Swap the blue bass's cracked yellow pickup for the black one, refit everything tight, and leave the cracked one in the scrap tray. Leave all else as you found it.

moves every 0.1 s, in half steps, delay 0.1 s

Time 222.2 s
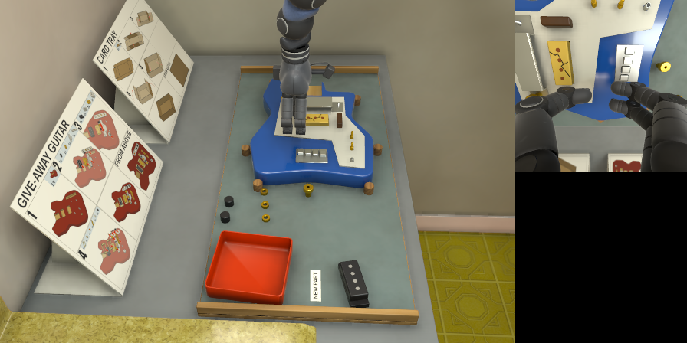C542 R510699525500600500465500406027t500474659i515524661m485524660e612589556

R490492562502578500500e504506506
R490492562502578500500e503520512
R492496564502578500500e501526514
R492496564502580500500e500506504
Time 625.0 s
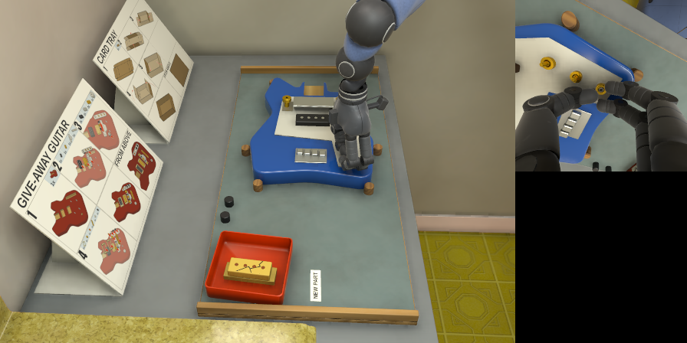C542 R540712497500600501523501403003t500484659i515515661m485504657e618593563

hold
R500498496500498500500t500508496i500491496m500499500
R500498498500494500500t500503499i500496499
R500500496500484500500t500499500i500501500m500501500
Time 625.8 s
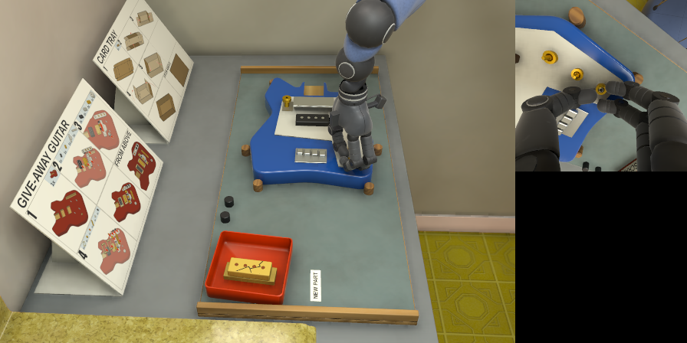C542 R540712497500600500553500415009t500481659i515517661m485506657e618592562

R506496494500404502500i500502499m500511502
R506496494498402502500t500501499i500500499m500509502e506486496
R508498496498404500500
R506496496500418500500t500507500i500494500m500497502
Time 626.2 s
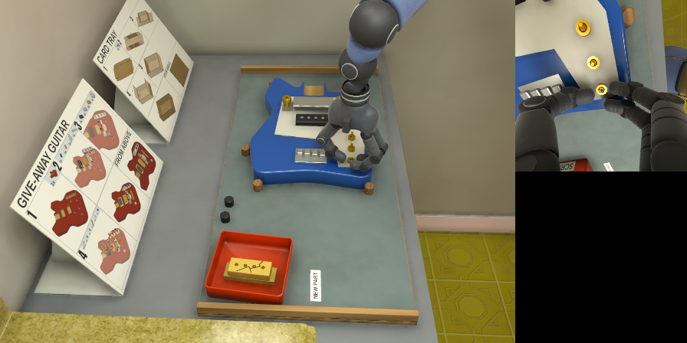C542 R541712496500600500596500471018t500479659i515520660m485517659e619588561

R504498496500448500500
R502498498500476500500i500495500m500496501
Rt500499500i500494500m500495500
Ri500499499m500494499
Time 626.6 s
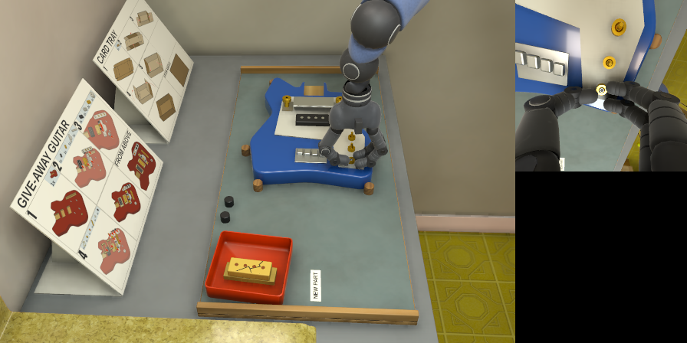C542 R542712496500600500600500505009t500484659i515516661m485513660e619587561

R502498498
Rt500501500i500498499m500500499
R500496498500504500500t500503498i500496498m500500499
R500496498500514500500t500504498m500499499
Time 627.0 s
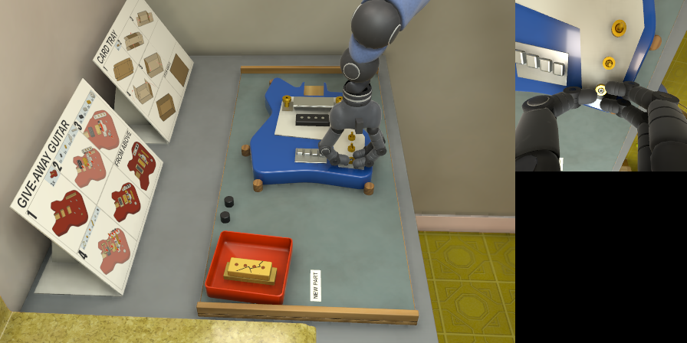C542 R542712496500600500600500505007t500483659i515515660m485510659e619587561

R500498498500528500500i500495498e500504502
R498498498500544500500t500505497m500498499
R498498498502554500500i500494497m500498499
R498498498502556500500t500506497i500493497
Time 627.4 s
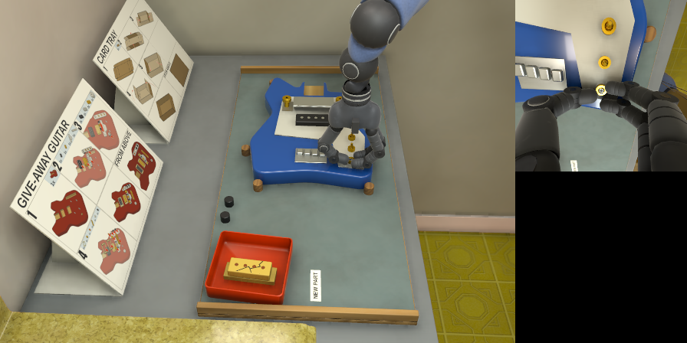C542 R541712496500600500597500474006t500483659i515515661m485508658e619588561

R498498498502558500500m500498500e498510504
R498498498500558500500t500507496i500492496m500498499
R498498500500558500500
R498498500500556500500t500508496i500491496m500498499e500512506
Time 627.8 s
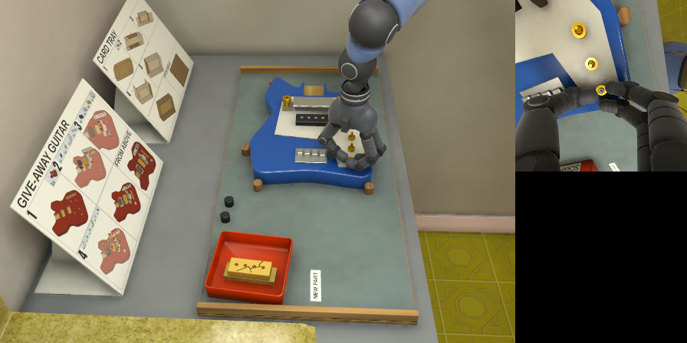C542 R541712496500600500580500440005t500483659i515515661m485506658e619591562

R498498500502556500500i500490496
R502498498500494500500t500509495m500498499
R502498496i500489495
Rt500509495m500498500
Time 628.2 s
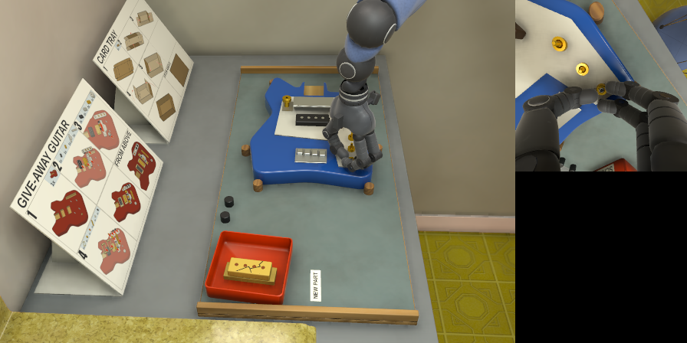C542 R540712497500600500570500429004t500484659i515515661m485505657e619591562

Rt500509495
hold
Rt500507496i500491496
R502498494500496500500t500503499i500496499
R502498494500494502500t500499500i500501500m500501500
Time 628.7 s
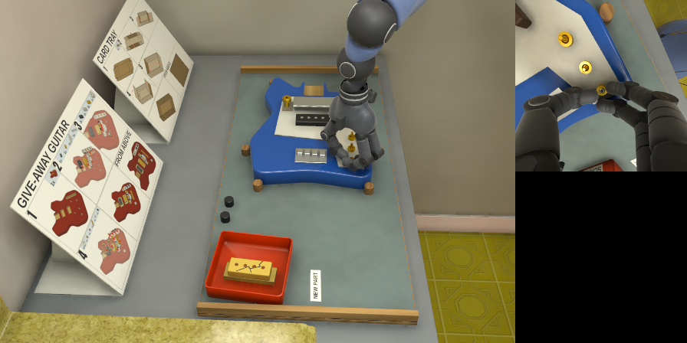C542 R540712497500600500572500430003t500484659i515515661m485503657e619591562

R504498494500486502500t500498500i500502500m500503500
R504498494500476500500t500496500i500504500m500505500
R502498494500460500500t500496500i500505500m500505500
R502498494500446500500t500495500m500511502e500492496
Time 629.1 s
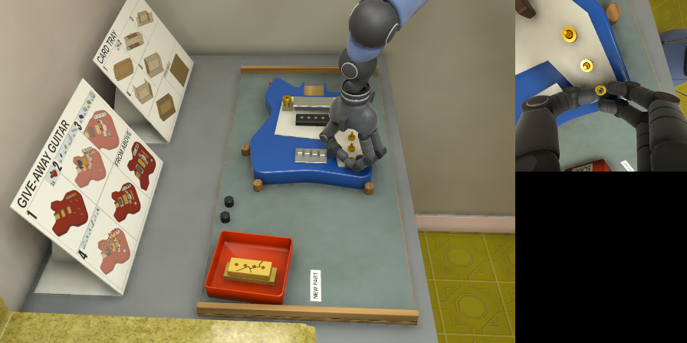C542 R541712496500600500586500449011t500480659i515519661m485508657e619591562

R504496496500440500500t500498499i500501499m500511502
R506496498500442500500t500507499i500495499m500499503
R506498498500456502500i500494499m500497502
R504498498500474502500t500507500i500494500m500496501
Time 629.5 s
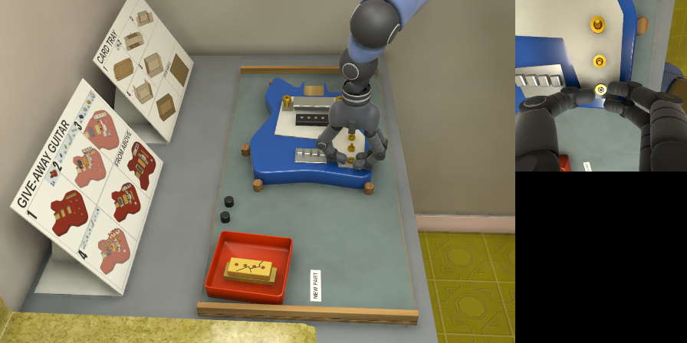C542 R541712496499600500599501485008t500483659i515515660m485511660e619589562

R502498498500488500500t500500499i500495500m500495500e502496500
R502498496t500501498i500499499m500499499
Rt500505497i500496497m500497498
R502498498500500500500t500508496i500494496m500496497
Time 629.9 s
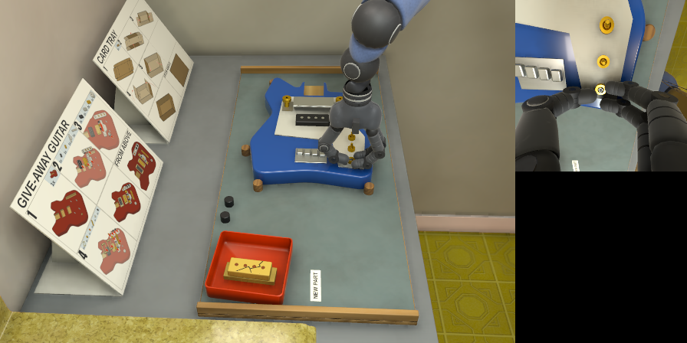C542 R542712496500600500599500488007t500483659i515515660m485508659e619588561

Ri500495497
Ri500493496
R502498498500502500500t500510494i500492495m500497498
R502498498500508500500t500514492i500488493m500495497
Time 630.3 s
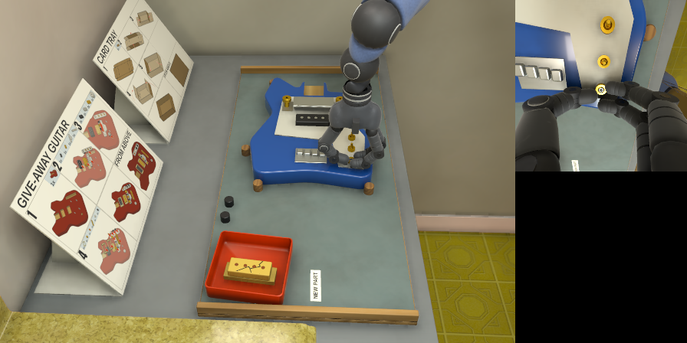C542 R541712496499600500599501487004t500483659i515515661m485504657e619588561

R502498498500516500500m500495497
R502498498500526500500t500515492i500486493m500495498
R502498498502532500500
R502498498500494500500i500485492
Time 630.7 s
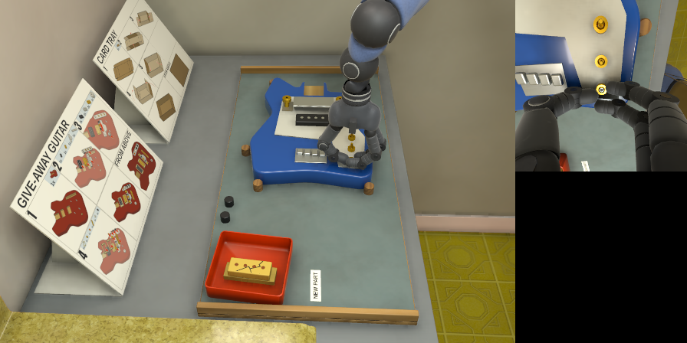C542 R541712496499600500596501473001t500484659i515516661m485500655e619589562

Rt500514491
Rt500515491i500483491m500497500
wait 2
R502498496500502500500
R502498496500510500500
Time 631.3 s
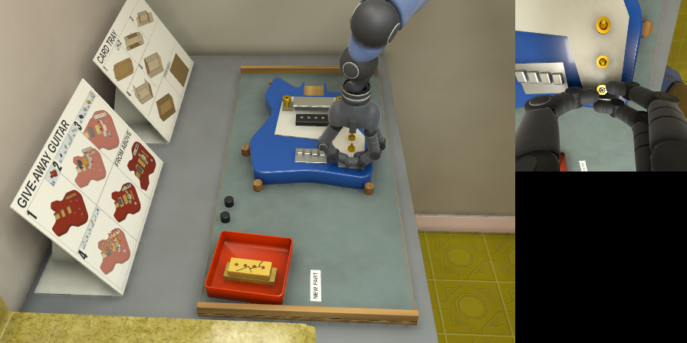C542 R541712496499600499598501480000t500485659i515516661m485499656e620589562

R502498498500518500500
R502498498502514500500
hold
hold
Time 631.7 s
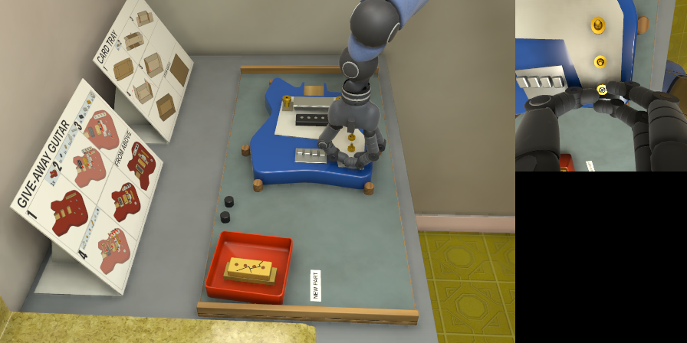C542 R541712496499600500596501473000t500485660i515516661m485499656e619589562

R502500496t500511493i500486493m500499499
R502500496500504498500t500504498i500495498
Rt500499500i500501500m500501500
R502494496t500498500i500502500m500502500e500496498
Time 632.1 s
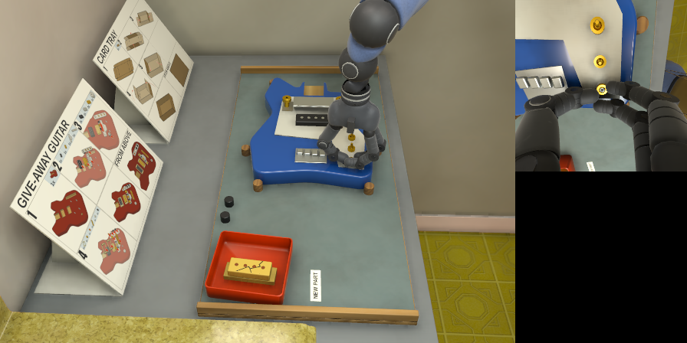C542 R541712496500600500596500472000t500485660i515516662m485499656e619589562

R504478498t500496500i500504500m500504500
R498460496500500500500t500498500i500502500m500506501
R479452487500498500500t500492499i500509499m500519503
R455456475502496500500i500507499m500520504
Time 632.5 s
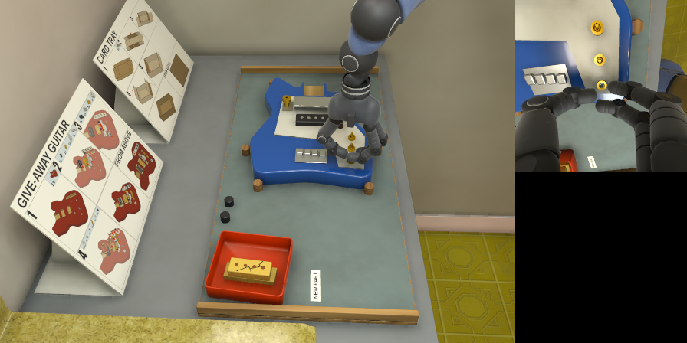C542 R539705495500600500596500473010t500481659i515520661m485506657e619585560

R432474464502494500500i500503499
R414490457500494500500m500508502e429492446
R410498455500492500500
R412496455500492502500
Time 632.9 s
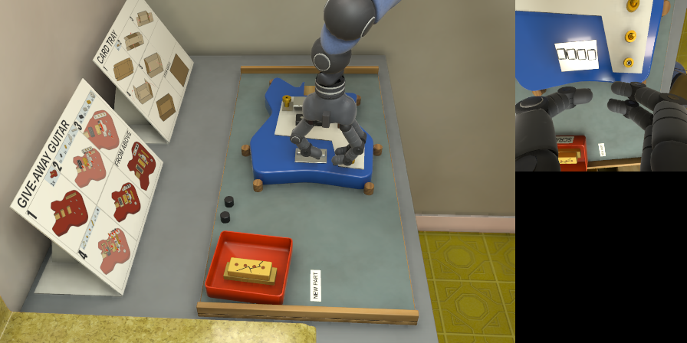C542 R522702487501600500597499477025t500475659i515524660m485522660e605582548

R412496455500492502500m500501500
R410498455500492502500m500501500
R410498455500492502500e432506432
R412498455502494502500
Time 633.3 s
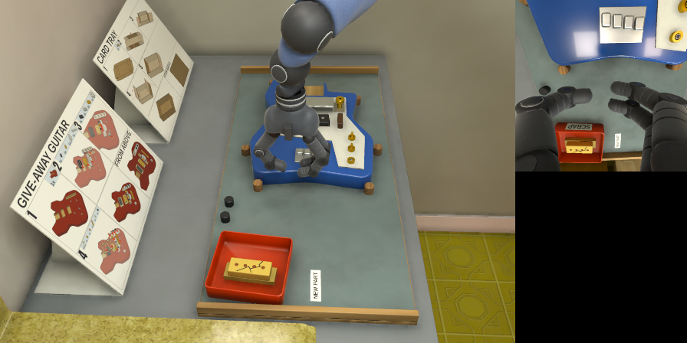C542 R500702477501600500599499484026t500475659i515523660m485523660e589583534

R412498455502494502500
R412498455500492502500
R412496457500492502500
R414500457500492504500
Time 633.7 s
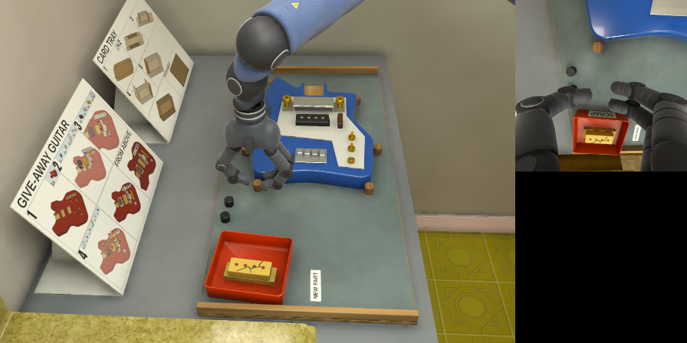C542 R482702469502600500599499489026t500475659i515523660m485523660e575586518

R430516462500494504500
R448534471502496502500
R471546484e468536468
R490550493e482532491
